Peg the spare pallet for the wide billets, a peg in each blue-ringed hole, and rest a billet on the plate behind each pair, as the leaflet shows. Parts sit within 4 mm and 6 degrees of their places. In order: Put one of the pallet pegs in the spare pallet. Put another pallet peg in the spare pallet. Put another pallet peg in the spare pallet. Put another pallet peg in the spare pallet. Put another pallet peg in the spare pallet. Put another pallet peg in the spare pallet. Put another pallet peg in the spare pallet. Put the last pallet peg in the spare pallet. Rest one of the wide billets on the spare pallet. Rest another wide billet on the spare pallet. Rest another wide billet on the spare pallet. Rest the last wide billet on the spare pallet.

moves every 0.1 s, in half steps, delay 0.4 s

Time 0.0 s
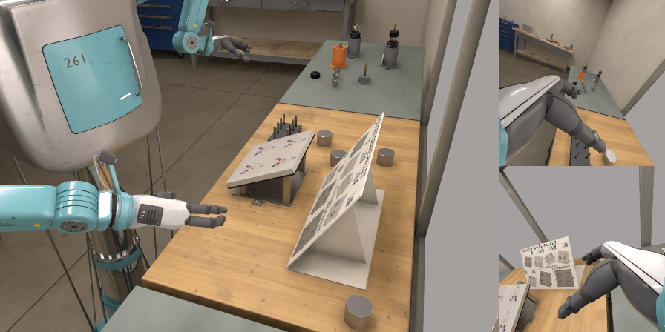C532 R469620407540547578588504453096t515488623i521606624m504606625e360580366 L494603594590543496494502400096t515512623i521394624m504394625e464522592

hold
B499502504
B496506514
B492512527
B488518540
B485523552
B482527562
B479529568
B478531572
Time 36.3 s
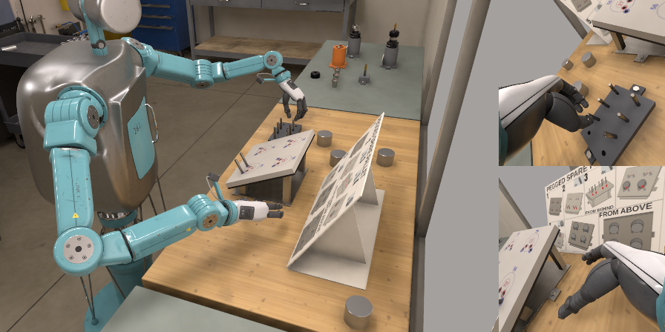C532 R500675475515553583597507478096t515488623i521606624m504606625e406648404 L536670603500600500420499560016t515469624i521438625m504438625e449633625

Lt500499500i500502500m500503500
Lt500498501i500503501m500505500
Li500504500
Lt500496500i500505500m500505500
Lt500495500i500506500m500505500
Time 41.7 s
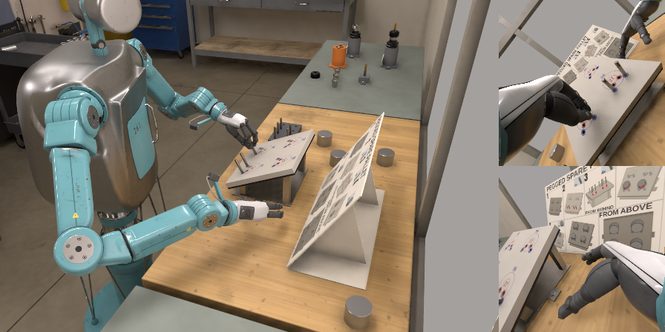C532 R500675475515553583597507478096t515488623i521606624m504606625e406648404 L495663541549586484431549553000t516460624i521449625m504447626e419661619

Lt500501500i500499500m500499500
Lt500501500i500498500m500498500
Lt500502500i500497500m500498500
Lt500503500i500497500m500497500
Lt500506500i500492500m500494499
Lt499507500i500491500m500493499
Lm500495499
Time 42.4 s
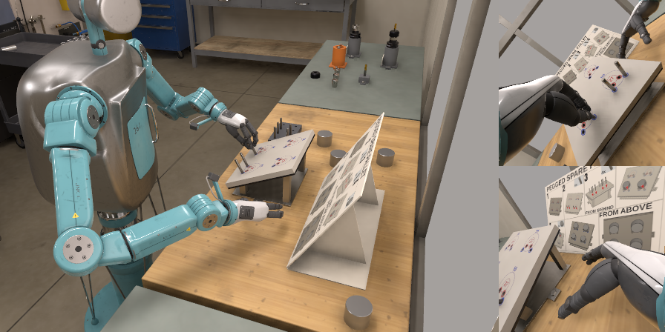C532 R500675475515553583597507478096t515488623i521606624m504606625e406648404 L495663541549586484431549553000t516461625i521448625m504445626e419661619

Lt499502500
L498496501t500502500i500498500m500499500
L489476505
L484454513501500502500i500499500
L496452540502500508500
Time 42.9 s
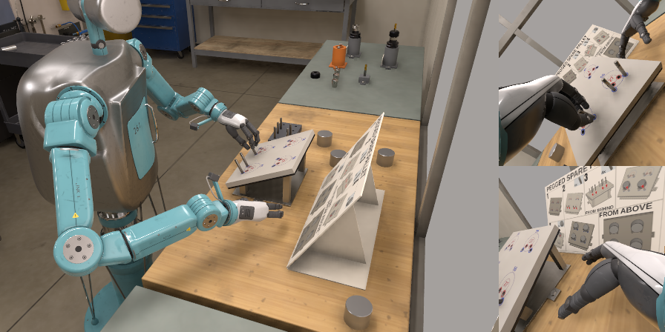C532 R500675475515553583597507478096t515488623i521606624m504606625e406648404 L495663541549586484431549553015t515468625i521439625m504438625e419661619

L517464572506500515500
L537482594506502521500
L549496601507502523500
L554504601507500523500
L555506600507500523500
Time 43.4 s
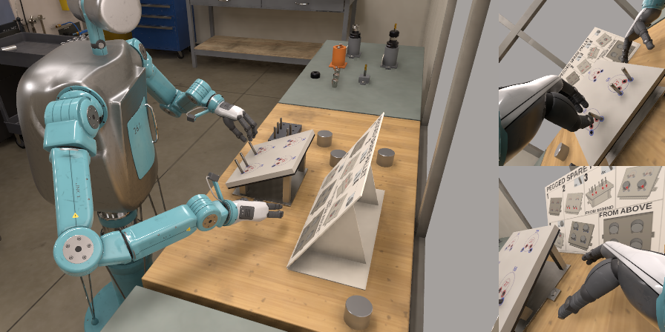C532 R500675475515553583597507478096t515488623i521606624m504606625e406648404 L494655547546588485429546554017t515470625i521437625m504437625e423654627

L556506601507502523500
L556506601506502521500
L554506601506500521500
L554510601507500523500
L551514595507502523500
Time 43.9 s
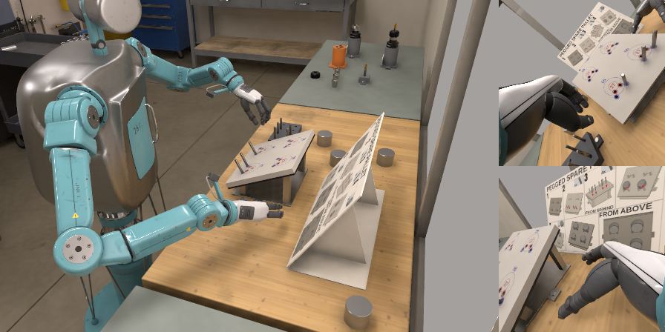C532 R500675475515553583597507478096t515488623i521606624m504606625e406648404 L505655571528595491423528557017t515470625i521437625m504437625e426639639

L547520584507502519500
L535530565507500514500
L522538543505500509500
L511530521503500505500
L504518507
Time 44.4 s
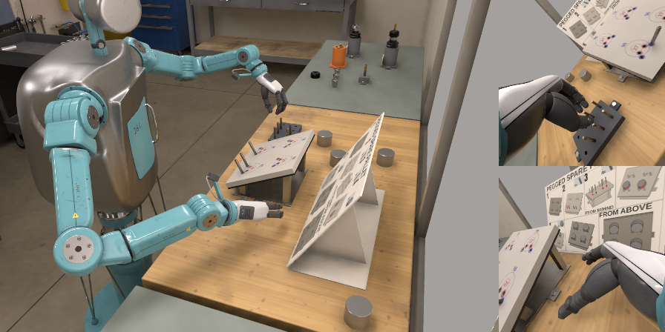C532 R500675475515553583597507478096t515488623i521606624m504606625e406648404 L520658600506600497420506560017t515470625i521437625m504437625e436630639

hold
hold
hold
L500502500
hold
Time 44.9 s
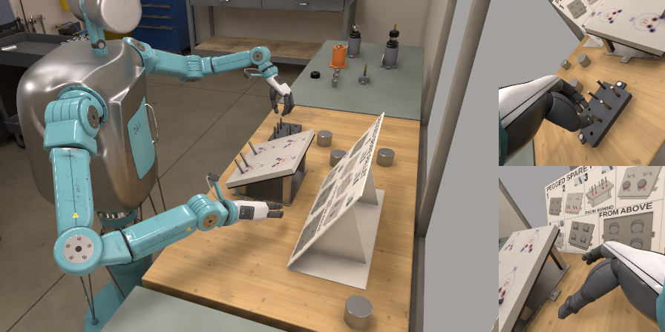C532 R500675475515553583597507478096t515488623i521606624m504606625e406648404 L525665608500600500420500560017t515470625i521437625m504437625e438630637

hold
L500518500
L500536500t500498500i500502500m500502500
L500544500t500496499i500501500m501501500
L500540500t500494498i500502499m501502499
L500526500t500499500i500499500m501500500
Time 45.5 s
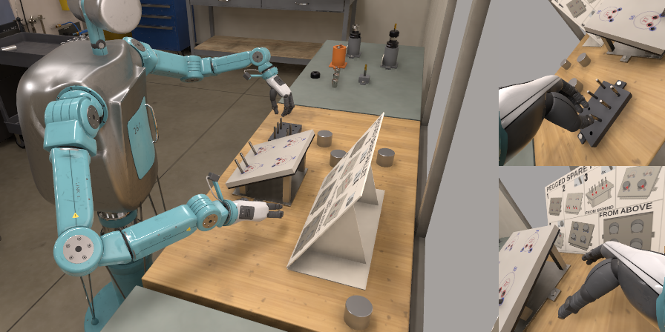C532 R500675475515553583597507478096t515488623i521606624m504606625e406648404 L525665608500600500420500560017t515470625i521437625m504437625e438631637

L500508500t500497500i500502500m500501500
Lt500497500i500502500m500501500
Lt500500501i500500501
Lt500497500i500503500m500504500
Li500503500
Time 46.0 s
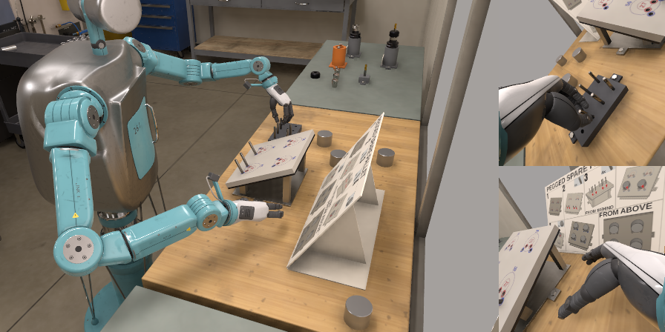C532 R500675475515553583597507478096t515488623i521606624m504606625e406648404 L525674608500600500420500560012t515466624i521438625m505439625e437634635

Lt500496500i500505500m500504500
Lt500496500i500504500m500504500
Li500504500m500504500
Lt499501500i500505500m499500500
Li500505500m500499500
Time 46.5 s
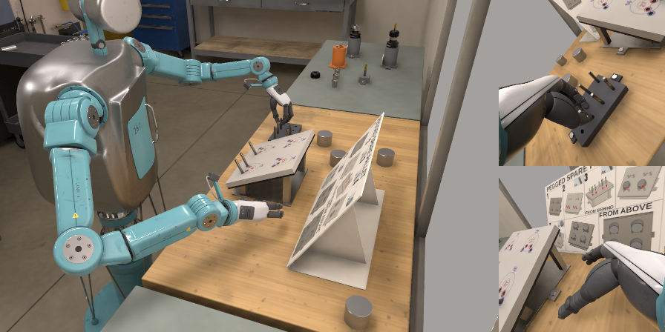C532 R500675475515553583597507478096t515488623i521606624m504606625e406648404 L524674608500600500420500560005t516462624i521442625m504442625e437634635

Lt500496499i500501499m500502499
Lt500493498i500501498
Lt500495499i500499499
L500498500
L500492500i500501500
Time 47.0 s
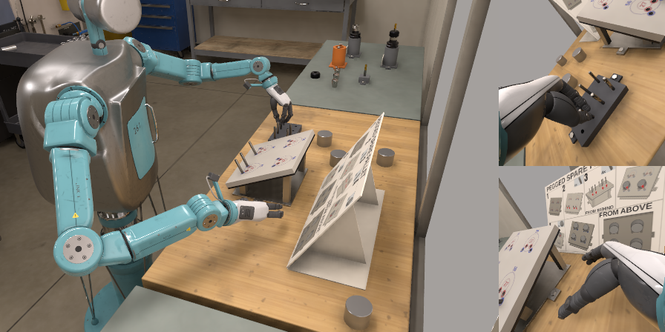C532 R500675475515553583597507478096t515488623i521606624m504606625e406648404 L524674608500600500420500560001t515462624i521448626m504444625e437634636

L500476500
L499458498499498498500m500503499
L496436493
L492422484498500496500
L476424463497500490500
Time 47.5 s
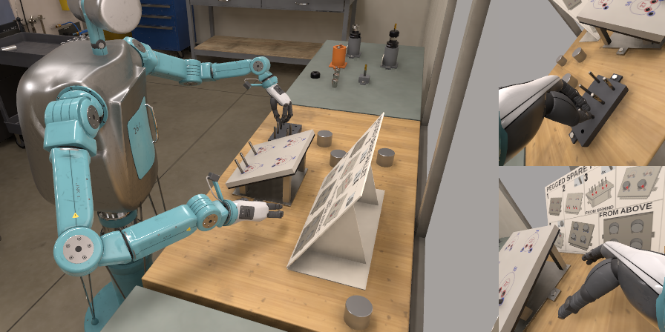C532 R500675475515553583597507478096t515488623i521606624m504606625e406648404 L524673608500600500420500560000t516460624i521447625m504444626e437633636

L462436439496500484500
L453460421495500482500
L449478414492498480500m500503499
L446492411492498480500t499496499
L445494409494500479500m500504498
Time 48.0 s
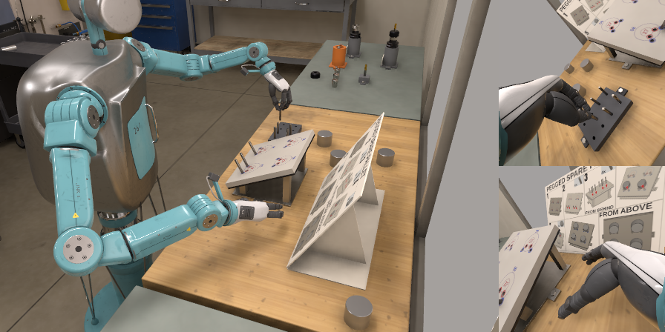C532 R500675475515553583597507478096t515488623i521606624m504606625e406648404 L521655602506600499420505559000t516460624i521448625m504444626e435629640

L446494408493500477500
L448496407493500477500i499502500
L451500413494500479500
L455506417494498480500
L463514423494498483500
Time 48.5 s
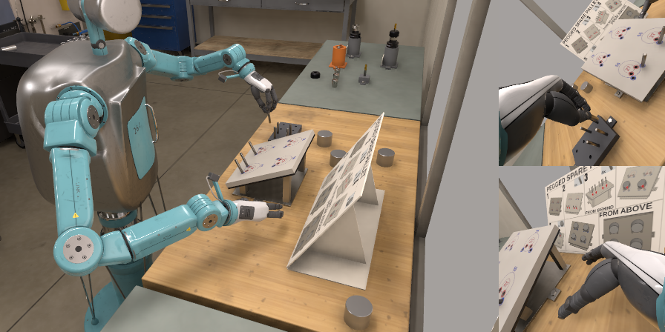C532 R500675475515553583597507478096t515488623i521606624m504606625e406648404 L508650579525597494422524557000t515459624i521448625m504445626e426634642

L473522430494500485500
L489532452497500490500i500500499
L503536471
L506526490499500498500
L504510498
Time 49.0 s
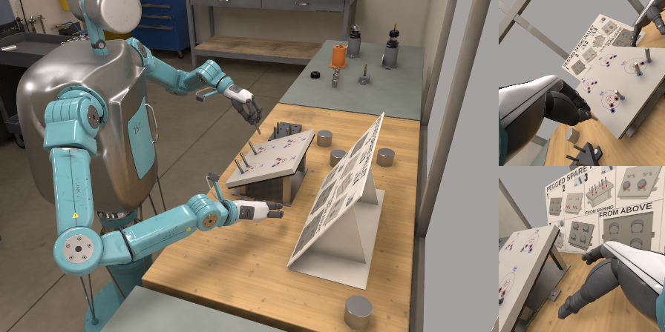C532 R500675475515553583597507478096t515488623i521606624m504606625e406648404 L496652557542590488427541554000t515459624i520449625m503445625e424649632

Lt498497499
hold
hold
hold
hold
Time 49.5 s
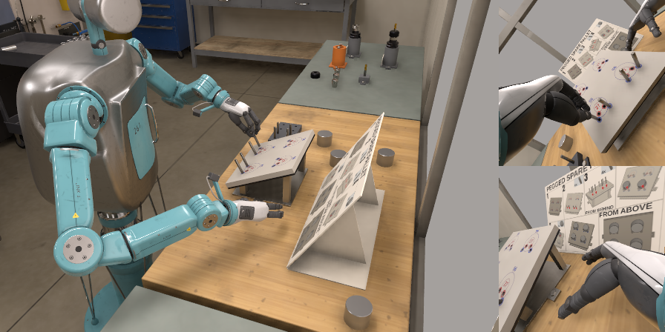C532 R500675475515553583597507478096t515488623i521606624m504606625e406648404 L496657552545588487428545554000t515459624i521448624m503445625e422653629

hold
L500502500498502501500
L499506503495504503500
L503510501
L508510498
L510514497
L508516498
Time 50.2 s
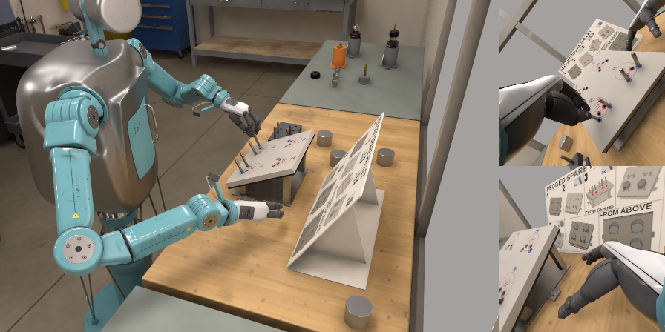C532 R500675475515553583597507478096t515488623i521606624m504606625e406648404 L497658551545588486429545554000t515459624i521448624m503445625e421652630

L505518497
L505516497
hold
L502502499
hold
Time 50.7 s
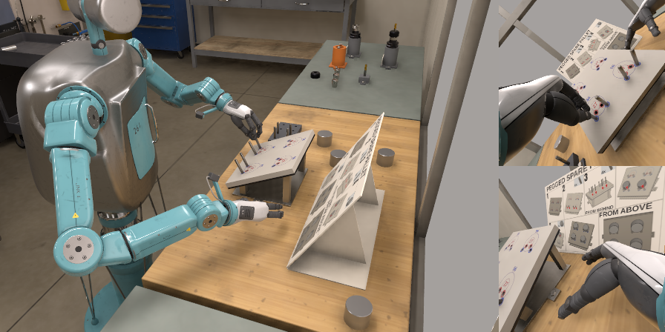C532 R500675475515553583597507478096t515488623i521606624m504606625e406648404 L498661551544588484429545554000t515459624i521448624m503445625e421653629

hold
Lt499498499m500502499
Lt499500500m500501500
Lt500501500i500499500m500499500
Lt500502500i500498500m500498500
Lt500502500i500497500m500497500
Lt500503500i500496500m500497500
Lt500507500i500492501m500494500
Lt500506500m501496500
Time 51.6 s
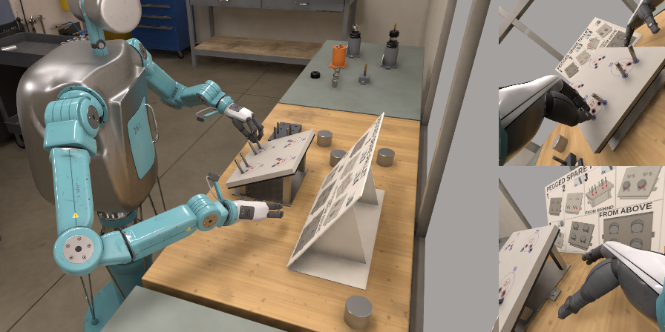C532 R500675475515553583597507478096t515488623i521606624m504606625e406648404 L499663551544588484429545554000t515461625i521447624m503444626e421654628

hold
hold
L495488503t500502500i500498501m500499500
L485468506
L493456522500500504500
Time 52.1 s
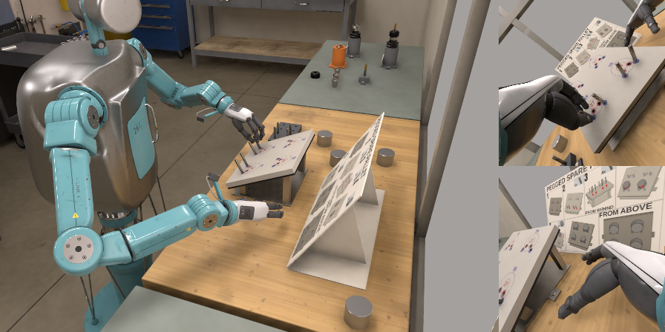C532 R500675475515553583597507478096t515488623i521606624m504606625e406648404 L499663551544588484429545554014t515468624i521439625m504438626e421654628

L517458545504500512500
L543470566507502519500
L562488576509502522500
L572502580508500525500
L574506579509500527500
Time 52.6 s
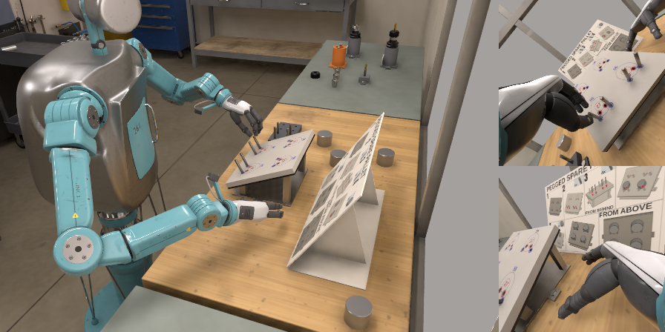C532 R500675475515553583597507478096t515488623i521606624m504606625e406648404 L499655556541590485427542554017t515469624i521437626m504437626e424648633

L574508579509502527500
L576510578508502525500
L574514574509502522500
L567518569508500520500
L554526558507500519500
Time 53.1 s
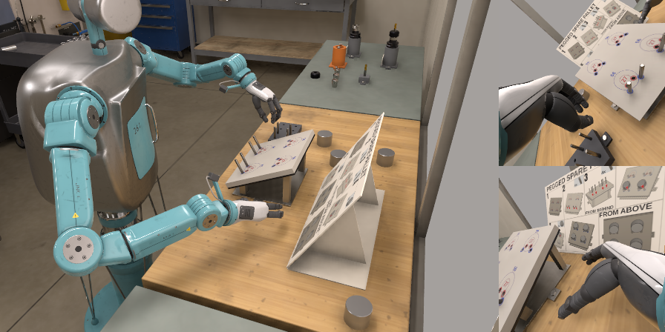C532 R500675475515553583597507478096t515488623i521606624m504606625e406648404 L516655576519598493421519558017t515469624i521437626m504437626e435635637

L539534541506500512500
L523534522504500507500
L509524509
L502512504
hold
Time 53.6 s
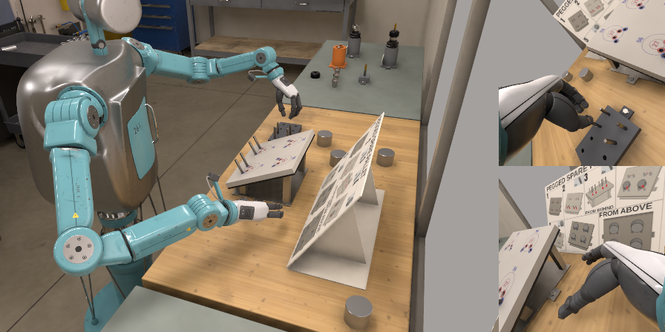C532 R500675475515553583597507478096t515488623i521606624m504606625e406648404 L532661592501600499420501560017t515469624i521437626m504437626e447630629

hold
hold
L499520498
L499538498t500499500i500502500m500501500
L500546500t501495499i500505499m500502499
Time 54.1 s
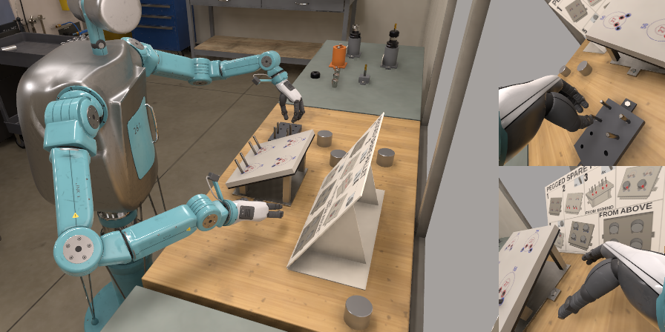C532 R500675475515553583597507478096t515488623i521606624m504606625e406648404 L533664594500600500420500560017t515469624i521437626m504437626e448631628

L501538502t500498500i500502500m500502500
L500524500t500499500
L500508500
hold
Lt500498500i500505500m500503500
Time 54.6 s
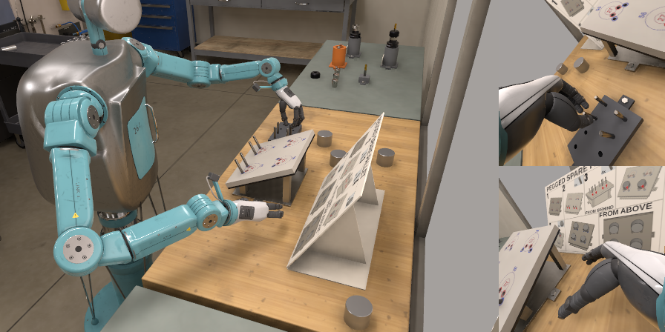C532 R500675475515553583597507478096t515488623i521606624m504606625e406648404 L533673594500600500420500560012t515467624i521440625m504439625e446634627

Lt500495500i500507500m500506500
Li500507499
Lt500495500i500507499m500506500
Lt500496500m500506499
hold
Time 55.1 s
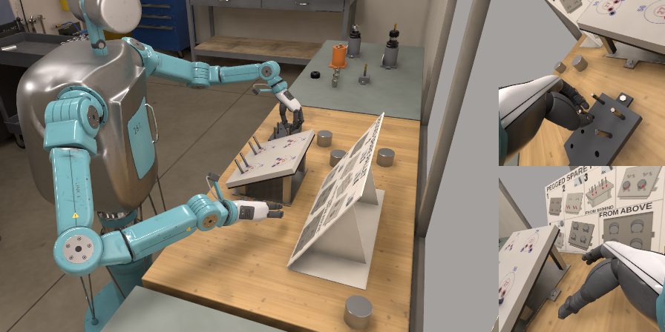C532 R500675475515553583597507478096t515488623i521606624m504606625e406648404 L533674594500600500420500560008t515466624i521443626m504441626e446634627

Lt500496499i500502499m500501499
Lt500495498i500502499
Lt500493498i500503499m500503499
L500498500i500504499
L500492500m501505498
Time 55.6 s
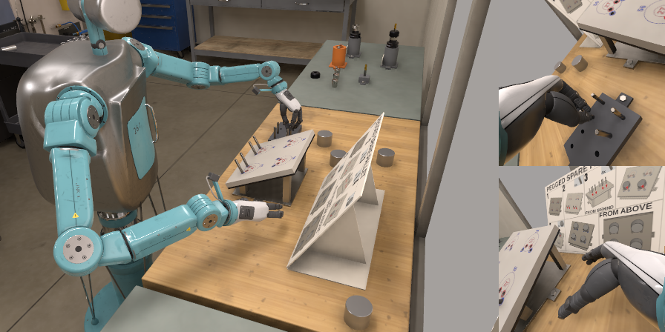C532 R500675475515553583597507478096t515488623i521606624m504606625e406648404 L533674594500600500420500560000t515462625i521449625m504447626e446634627

L500474500
L499454498
L496428488501500497500
L493414477500500496500t500496499i500501500m500503499
L482418451498498492500
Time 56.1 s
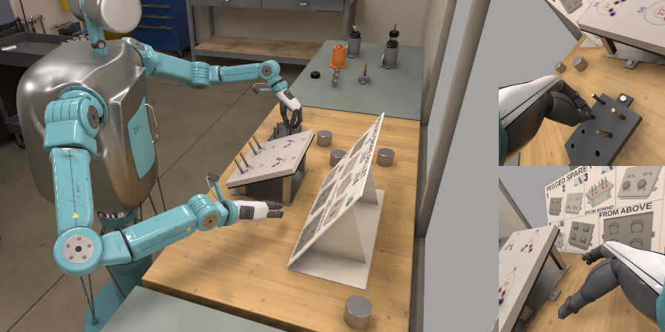C532 R500675475515553583597507478096t515488623i521606624m504606625e406648404 L533672594500600500420500560000t516460624i521451625m504446626e446633628

L473434426497498490500
L466454407495500487500
L464470399494500485500t500495498i499503499m500505498
L461480394494500485500t500494498
L463482393494500485500
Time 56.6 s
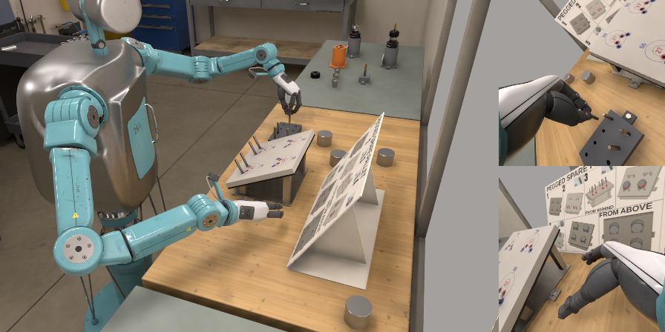C532 R500675475515553583597507478096t515488623i521606624m504606625e406648404 L530654586505600500420504559000t516460625i521451625m504446626e448629629

L464482395494500485500i500503499
L462484396494500485500
L462484396494500485500
L464484395494500485500
L464482395494500485500e526518437
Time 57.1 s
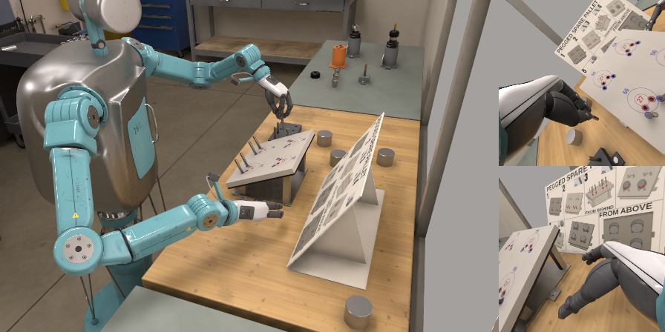C532 R500675475515553583597507478096t515488623i521606624m504606625e406648404 L520646556520598495421519558000t515461624i521451625m503447626e449635623

L462482396494498485500e525514431
L463486397494498485500e523516426
L468490402496500484500
L476500409497500486500
L483512419496500488500
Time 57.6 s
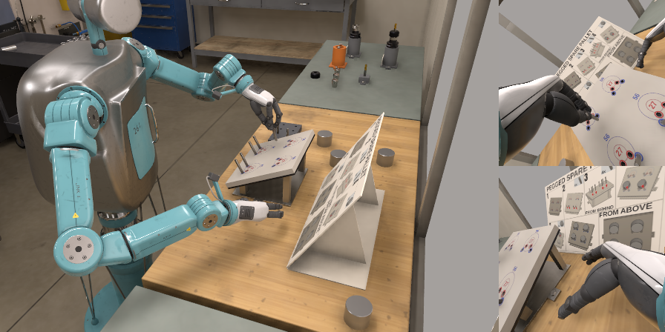C532 R500675475515553583597507478096t515488623i521606624m504606625e406648404 L510641529533594490424533556000t515461624i521451625m503447626e455640607

L497528441495500491500t500495499i499502499
L508536467497500495500
L509526487
hold
hold
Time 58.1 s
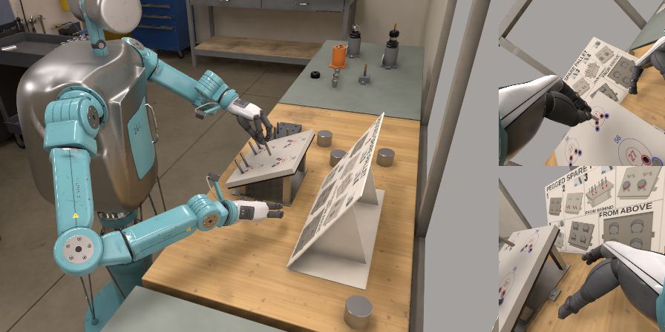C532 R500675475515553583597507478096t515488623i521606624m504606625e406648404 L504642506544589487428543554000t515461625i521451625m503447626e457645590

hold
hold
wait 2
L500504500503500501500
L500508500505498502500
L504508498504498503500t501493498i500502500
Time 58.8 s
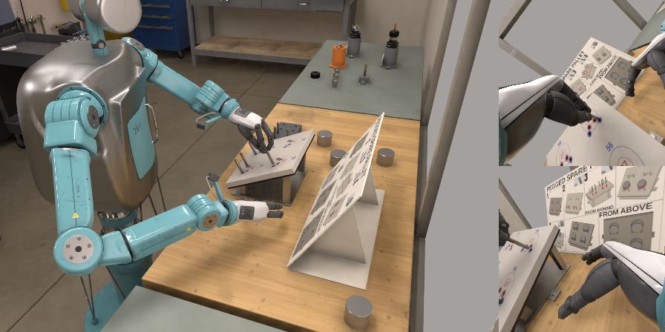C532 R500675475515553583597507478096t515488623i521606624m504606625e406648404 L506646505545588487428544554000t515462625i520452625m503448626e456646589

L507508496
L508512498t501492498
L508518498
L508522498i500503499
L508520498m501504499
hold
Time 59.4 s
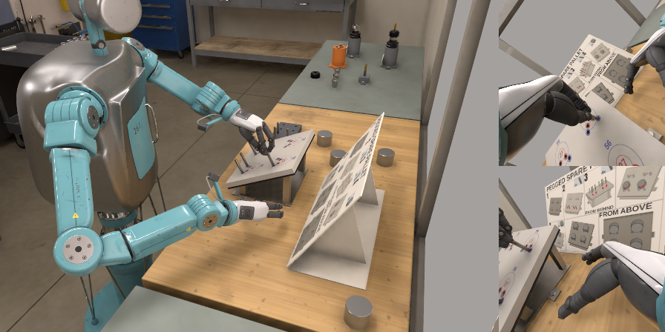C532 R500675475515553583597507478096t515488623i521606624m504606625e406648404 L506647504544589489427542554000t515461625i521452625m503448626e456646588

L502506499
Lt500494498
hold
hold
Lt501495498
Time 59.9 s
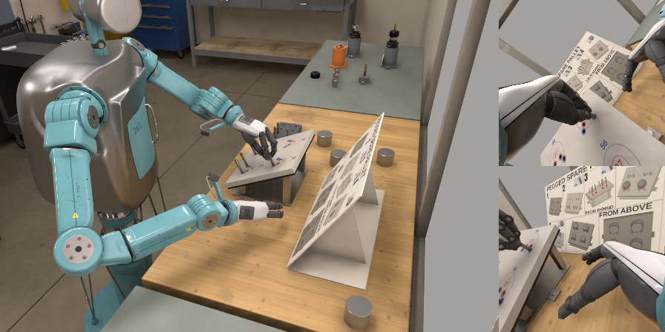C532 R500675475515553583597507478096t515488623i521606624m504606625e406648404 L508651504544589489427542554000t515459625i521453625m504448626e455648588

hold
L499500498
Lt501496499
hold
hold
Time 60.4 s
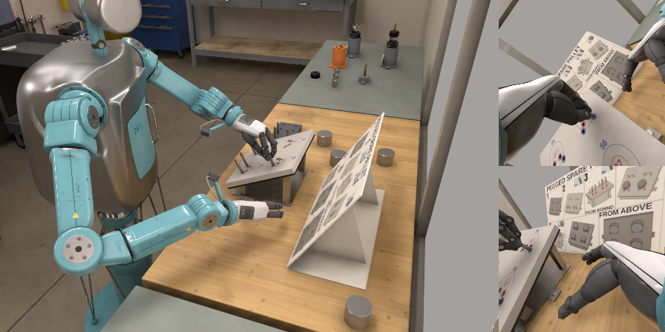C532 R500675475515553583597507478096t515488623i521606624m504606625e406648404 L508651504544589489427542554000t515459624i521452625m504448626e455648588

L499496498
L497494499
L496490500i499502499
L496490500
hold
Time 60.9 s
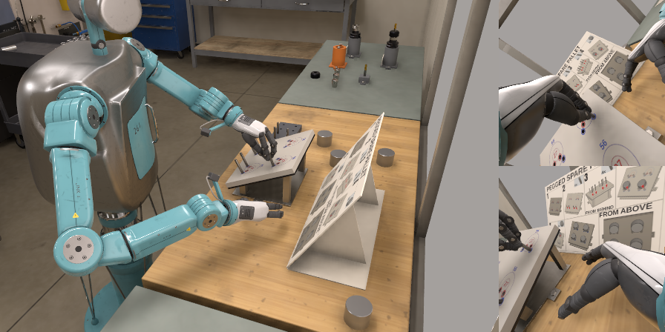C532 R500675475515553583597507478096t515488623i521606624m504606625e406648404 L508651504544589489427542554000t514459624i521452625m504449626e455648588

L498498501
hold
L501500502
hold
Lt501496499
